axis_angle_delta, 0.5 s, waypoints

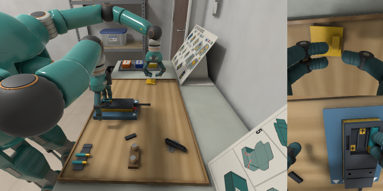R 372 -27 67, 0 3 -100, 0 100 3, 103, tips 0 -60 145, 12 61 145, -12 60 146. L 575 284 49, 0 0 -100, 99 -12 0, 17, tips 0 17 129, 12 -16 131, -12 -17 130. Base. Camera 553 -516 430, -4 84 -54, 100 4 -2

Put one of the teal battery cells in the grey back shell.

right position: 0.0 -0.2 -1.6; rotation: -0.97 0.22 -0.04 1.6; gripper: 10.1; thumb: 0.0 0.0 0.0; index: 0.0 -0.2 0.2; middle: 0.0 -0.1 0.0
left position: 0.1 0.0 -0.1; rotation: 0.81 -0.43 -0.39 0.4; gripper: 1.7; thumb: 0.0 0.0 0.0; index: 0.0 0.0 0.0; middle: 0.0 0.0 0.0
base: -0.1 0.0 0.0
